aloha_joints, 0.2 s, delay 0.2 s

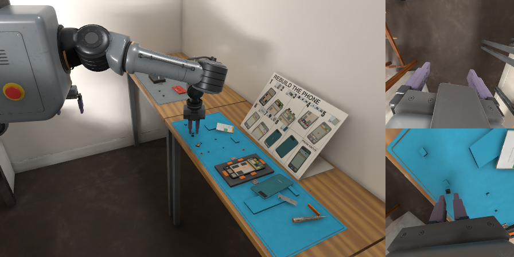R joints -48 72 29 99 -72 -15 -86, 261 -586 861, 0 0 -100, -15 -99 0, 20. L joints 22 -7 -41 87 26 -110 15, 464 -22 891, 0 0 -100, 0 -100 0, 94. Torso joints 474. Base. Camera -787 -368 1572, 82 -17 -55, -18 -98 3
[0.378, -0.124, -0.709, 1.518, 0.462, -1.919, 0.266, 1.00, -0.834, 1.258, 0.514, 1.723, -1.264, -0.260, -1.504, 0.22, 0.474, 0.000, 0.000, 0.000]

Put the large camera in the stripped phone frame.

[0.377, -0.124, -0.708, 1.518, 0.462, -1.919, 0.265, 1.00, -0.811, 1.271, 0.460, 1.715, -1.225, -0.257, -1.493, 0.22, 0.474, 0.000, 0.000, 0.000]
